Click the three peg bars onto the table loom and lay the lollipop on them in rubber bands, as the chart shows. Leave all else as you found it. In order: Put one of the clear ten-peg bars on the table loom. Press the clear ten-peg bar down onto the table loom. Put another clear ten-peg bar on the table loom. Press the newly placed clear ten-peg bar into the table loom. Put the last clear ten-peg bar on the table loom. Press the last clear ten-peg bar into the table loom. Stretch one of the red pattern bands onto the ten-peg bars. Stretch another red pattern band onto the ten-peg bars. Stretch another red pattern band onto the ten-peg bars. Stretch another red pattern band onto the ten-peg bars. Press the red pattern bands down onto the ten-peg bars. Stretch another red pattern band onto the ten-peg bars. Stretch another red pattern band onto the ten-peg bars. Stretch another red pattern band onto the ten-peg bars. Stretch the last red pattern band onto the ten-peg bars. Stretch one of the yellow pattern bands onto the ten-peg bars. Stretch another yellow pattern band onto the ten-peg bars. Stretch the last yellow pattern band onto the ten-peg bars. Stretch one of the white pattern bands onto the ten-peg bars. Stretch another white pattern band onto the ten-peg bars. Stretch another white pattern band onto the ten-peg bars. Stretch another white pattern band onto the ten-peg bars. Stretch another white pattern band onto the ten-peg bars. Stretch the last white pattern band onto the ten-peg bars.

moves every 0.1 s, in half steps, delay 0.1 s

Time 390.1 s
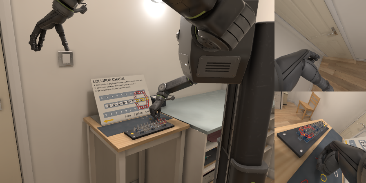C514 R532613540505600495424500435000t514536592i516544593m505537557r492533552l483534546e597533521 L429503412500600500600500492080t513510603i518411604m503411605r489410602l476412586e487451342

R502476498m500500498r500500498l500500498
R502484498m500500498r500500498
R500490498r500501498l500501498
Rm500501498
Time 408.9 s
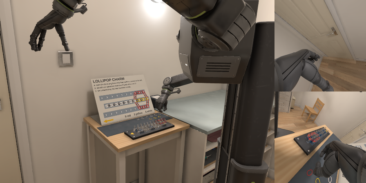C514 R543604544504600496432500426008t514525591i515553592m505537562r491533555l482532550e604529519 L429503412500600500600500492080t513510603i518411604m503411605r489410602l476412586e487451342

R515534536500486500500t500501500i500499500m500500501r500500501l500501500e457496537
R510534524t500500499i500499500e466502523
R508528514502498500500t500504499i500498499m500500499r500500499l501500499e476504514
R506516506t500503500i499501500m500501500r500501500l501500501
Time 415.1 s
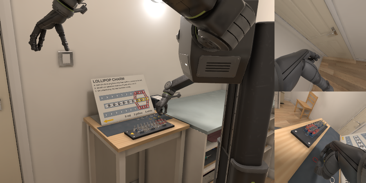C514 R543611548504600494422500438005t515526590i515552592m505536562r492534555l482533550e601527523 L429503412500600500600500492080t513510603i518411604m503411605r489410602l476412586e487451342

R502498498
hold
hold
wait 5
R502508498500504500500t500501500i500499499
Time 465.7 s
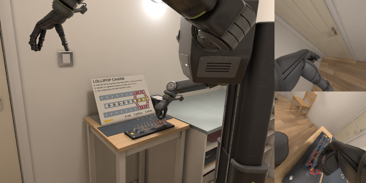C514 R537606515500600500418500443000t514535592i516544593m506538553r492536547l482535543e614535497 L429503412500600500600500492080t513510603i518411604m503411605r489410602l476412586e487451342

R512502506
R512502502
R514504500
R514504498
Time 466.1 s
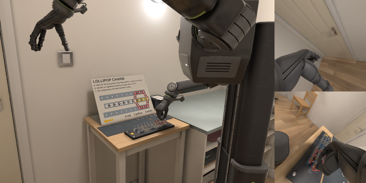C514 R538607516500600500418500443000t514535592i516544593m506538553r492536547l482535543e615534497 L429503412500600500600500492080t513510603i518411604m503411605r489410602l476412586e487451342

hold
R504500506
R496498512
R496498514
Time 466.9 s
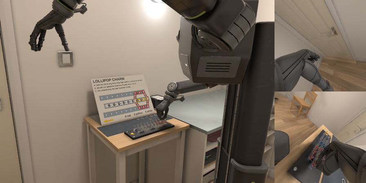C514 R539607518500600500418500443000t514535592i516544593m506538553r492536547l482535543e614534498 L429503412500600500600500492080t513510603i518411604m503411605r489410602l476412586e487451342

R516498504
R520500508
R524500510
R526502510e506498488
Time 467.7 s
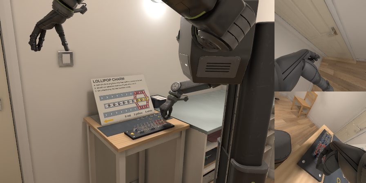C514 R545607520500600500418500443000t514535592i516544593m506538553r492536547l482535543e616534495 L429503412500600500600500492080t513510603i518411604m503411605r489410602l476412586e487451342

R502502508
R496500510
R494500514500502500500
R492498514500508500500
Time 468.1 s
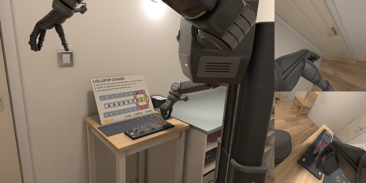C514 R545608521500600500418500443000t514535592i516544593m506538553r492536547l482535543e616535494 L429503412500600500600500492080t513510603i518411604m503411605r489410602l476412586e487451342

R492496514500516500500
R492494512500524500500
R494494508500530500500
R498496502500534500500
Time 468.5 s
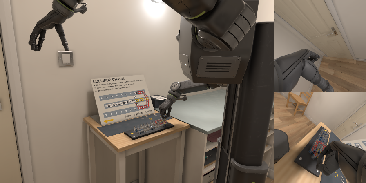C514 R544607524500600500413500451000t514535592i516544593m506538553r492536547l482535543e615536494 L429503412500600500600500492080t513510603i518411604m503411605r489410602l476412586e487451342

R500500498502536500500
R502502494502534500500
R502502492502528500500e510498472
R504502494500518500500e508494484
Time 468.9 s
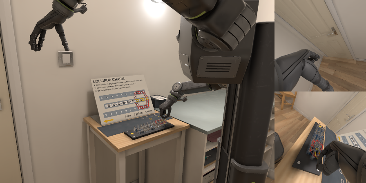C514 R543607523500600500405500469000t514535592i516544593m506538553r492536547l482535543e616537489 L429503412500600500600500492080t513510603i518411604m503411605r489410602l476412586e487451342

R504504494
hold
hold
Rt501507496i501494496
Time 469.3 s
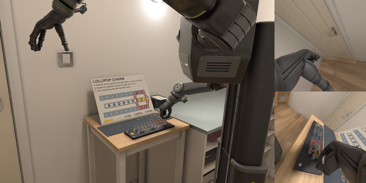C514 R544608523500600500403500474000t514535592i516544593m506538553r492536547l482535543e617536487 L429503412500600500600500492080t513510603i518411604m503411605r489410602l476412586e487451342

Rt501505497i501495497m500500501r500500501
Ri501496497m500499502r500499502l500500501
Rm500499503r500499503l501499502
hold
Rm500500502l501499502
Rr500500501l500500501
Rm500500501
hold
Rm500500501
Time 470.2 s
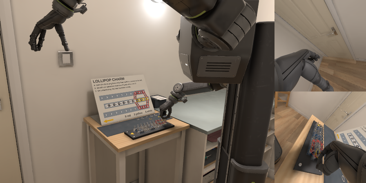C514 R544608523500600500403500474000t514536592i516544593m506537557r492535550l482534546e617536487 L429503412500600500600500492080t513510603i518411604m503411605r489410602l476412586e487451342

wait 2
R498500496t501503498i501496498r500499501l500500501
R496498494t501498498i500501498m500500502r500500502
R494498490t500493499i499507499m500499503r499500503
R492498488t500492499i499509499m500500505r499500503l500500501
R494496486t500493500i499509500m500499503r500500502l500500501
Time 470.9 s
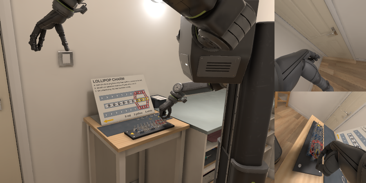C514 R543608522500600500403500474000t514535591i516544591m506537558r492535551l482534546e617536487 L429503412500600500600500492080t513510603i518411604m503411605r489410602l476412586e487451342

R498494486i499506501m500500502r500500502l500500501
R502494488i499504501l500500501
R506494488500500502500l500500501
R508494490r500499501l500500501
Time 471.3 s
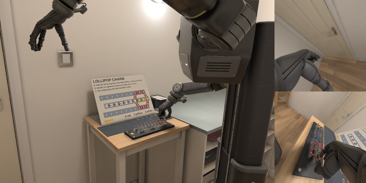C514 R542607520500600500403500474005t515527590i515553591m506536562r491535554l482534548e617536486 L429503412500600500600500492080t513510603i518411604m503411605r489410602l476412586e487451342

R508494490
R506490492i500499500
R504484494i500498500l501500501
R502474498
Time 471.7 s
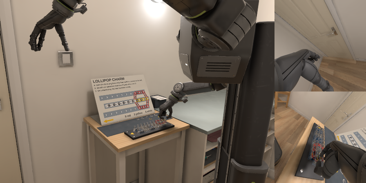C514 R543606519500600500403500474006t515527590i514555592m506536562r492534555l481534549e618535484 L429503412500600500600500492080t513510603i518411604m503411605r489410602l476412586e487451342

R502470500i500498500
R502472500l500499501
R502478500
hold
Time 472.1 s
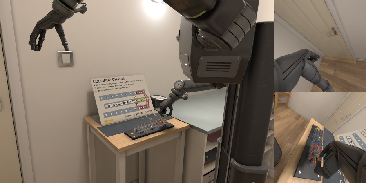C514 R543603518500600500403500474005t515527590i515553592m506536562r492534556l482534549e620533484 L429503412500600500600500492080t513510603i518411604m503411605r489410602l476412586e487451342

hold
hold
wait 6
Rt503501501i500503501m500501501
Rt520511502i498517507m499501512r500500504l501500501
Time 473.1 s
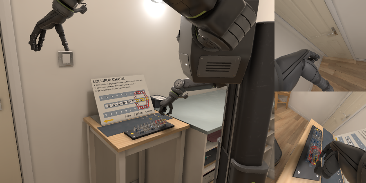C514 R543601519500600500403500474005t515527590i515552592m506536562r492534556l482533550e620533485 L429503412500600500600500492080t513510603i518411604m503411605r489410602l476412586e487451342

Rt535525495i501545505m497525539r499508529l500500513
Rt537539484i504557494m497568538r495543545l493519534
Rt521546474i506549484m499586514r494579528l484553531
Rt500540474i508527484m501568490r495581499l483567510
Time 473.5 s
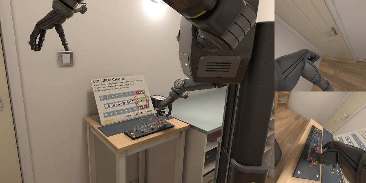C514 R543601519500600500403500474022t553554585i516602596m502575606r490552595l481538574e620533485 L429503412500600500600500492080t513510603i518411604m503411605r489410602l476412586e487451342

Rt493526481r497552481l489551492
Rt494510492i503502498m501508494l497521489
Rt498498504i502494506m500480512r500497503l501504497
Rt494490512i502487511m500433510r503455519l503481510
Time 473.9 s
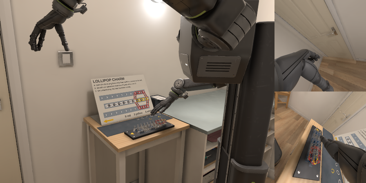C514 R543601519500600500403500474023t551586562i522619584m504624591r485620583l466598576e620533485 L429503412500600500600500492080t513510603i518411604m503411605r489410602l476412586e487451342

Rt486485515i502478516m500412478r506418499l510446505
Rt480485512m501432454r506421465l515435478
Rt483489506r503453451l512453461
Ri500493503l507484464
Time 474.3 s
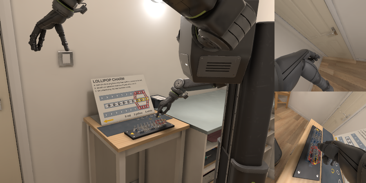C514 R543601519500600500403500474000t534570578i524598599m504534569r491534574l477537573e620533485 L429503412500600500600500492080t513510603i518411604m503411605r489410602l476412586e487451342

Rm500500494l503499486
Rt499498501m500501495r500500495l501500495
R502498500500498498500r500501496l500500498
R506498504502494498500t500499500r500500498
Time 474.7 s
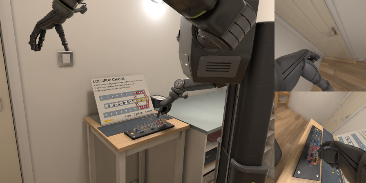C514 R543601519500600500403500474000t528566579i524593601m505533556r492531552l482531547e620533485 L429503412500600500600500492080t513510603i518411604m503411605r489410602l476412586e487451342

R510498512504484494500r500500498e498498520
R518496522504474490500r500500499e492502526
R522496528506466488500e489502536
R525496532506462486500e491494546
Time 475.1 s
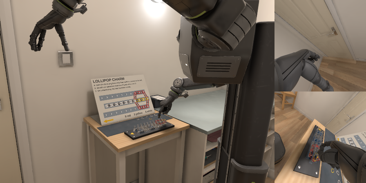C514 R545600521504600502406504465000t528566579i524593601m505534554r492531550l481531546e620533487 L429503412500600500600500492080t513510603i518411604m503411605r489410602l476412586e487451342

R522496530506464486500
R520498526506470488500
R516502520504478492500
R512510512504486494500
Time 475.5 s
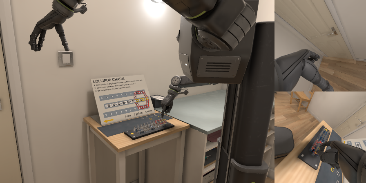C514 R548600526510599507416512448000t528566579i524593601m505534554r492531549l481531546e618531495 L429503412500600500600500492080t513510603i518411604m503411605r489410602l476412586e487451342

R508516506502492496500
R504520500
R502520500
R498518502
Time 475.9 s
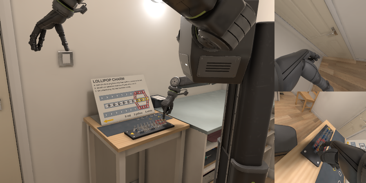C514 R550603527512599508419514444000t528566579i524593601m505534554r492531549l481531546e617531498 L429503412500600500600500492080t513510603i518411604m503411605r489410602l476412586e487451342

R494514504
R488508504
R484504502i500499501
R482504498
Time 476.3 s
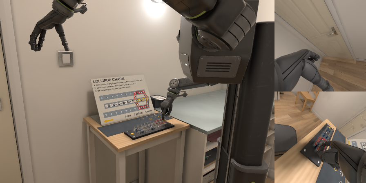C514 R548605528512599508419514444000t528566579i524591602m505534554r492531549l481531546e616533498 L429503412500600500600500492080t513510603i518411604m503411605r489410602l476412586e487451342

R482502492
R484502486i499502499
R488502482
R494502482i500504499
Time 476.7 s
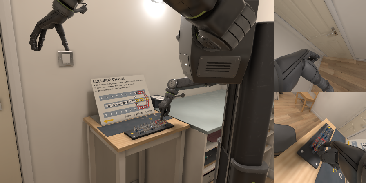C514 R545606527512599508419514444000t528566579i523587604m505534554r492531549l481531546e614534499 L429503412500600500600500492080t513510603i518411604m503411605r489410602l476412586e487451342

R500502490i501505498
R504500502i502506498
R508500512
R514500514i502506498
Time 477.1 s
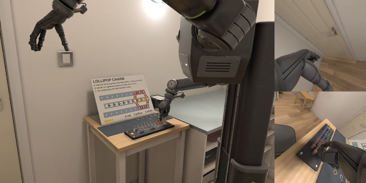C514 R545606526512599508418514444000t528566579i523590603m505534554r492531549l481531546e614534499 L429503412500600500600500492080t513510603i518411604m503411605r489410602l476412586e487451342

R518500510i501505498
R522498504
R522496498i501502499
R520494494
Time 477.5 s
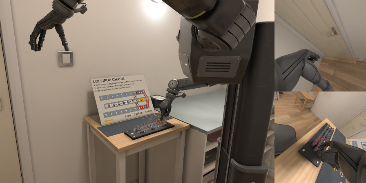C514 R547606528512599508418514444000t528566579i523595601m505534554r492531549l481531546e615534499 L429503412500600500600500492080t513510603i518411604m503411605r489410602l476412586e487451342

R514486490i503500500
R508472492
R504462492500500502500i502500500
R500462494500504502500i500499500
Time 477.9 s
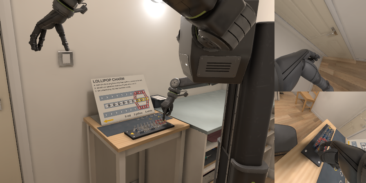C514 R550604527512599508418514444000t528566579i525594601m505534554r492531549l481531546e617532498 L429503412500600500600500492080t513510603i518411604m503411605r489410602l476412586e487451342

R494472490498512504500i499498501
R488486482496522508500
R482496472494530512500
R479502466494536514500
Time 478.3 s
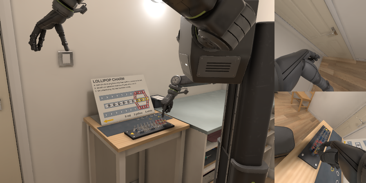C514 R548599525510599506414511450000t528566579i525593602m505534554r492531549l481531546e618530496 L429503412500600500600500492080t513510603i518411604m503411605r489410602l476412586e487451342

R479504466494536514500
R482504470494534512500e505512452
R486504476496526510500
R490502482496518508500
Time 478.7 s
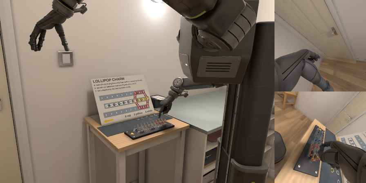C514 R544600520503600501405503468000t528566579i525592602m505534554r492531549l481531546e619533487 L429503412500600500600500492080t513510603i518411604m503411605r489410602l476412586e487451342

hold
hold
R500500498500502502500
hold
hold
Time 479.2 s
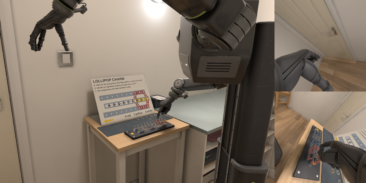C514 R543600519500600500403500474000t528566579i525592602m505534554r492531549l481531546e619534483 L429503412500600500600500492080t513510603i518411604m503411605r489410602l476412586e487451342

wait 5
Rt500498502i499500500
Rt499486514i496499501m500501501
Rt495463525i492498501m500501504r500501501l500500501
Rt490437524i491497502m501501505r500501503l501501502
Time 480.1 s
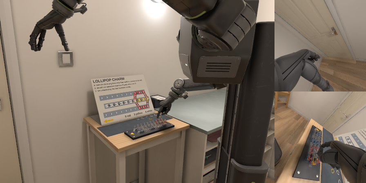C514 R543601519500600500403500474000t528563582i524592602m505534554r492531549l481531546e619534483 L429503412500600500600500492080t513510603i518411604m503411605r489410602l476412586e487451342

Rt488438512i493497501m501502506r500502505
Rt488455501i495498501m500502505l501500502
Rt493477496l500500501
Rl500500501
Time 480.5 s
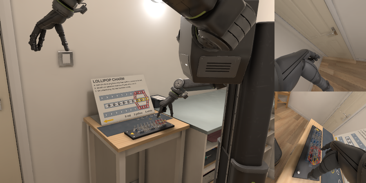C514 R543601519500600500403500474051t516499606i514589604m505536561r492533554l482532548e619534483 L429503412500600500600500492080t513510603i518411604m503411605r489410602l476412586e487451342

Rr500500501
R500500502500498500500t500507500i500495501l500501501
R496500508500494500500t500511497i500491497
R488502520498484498500t500512494i500488492
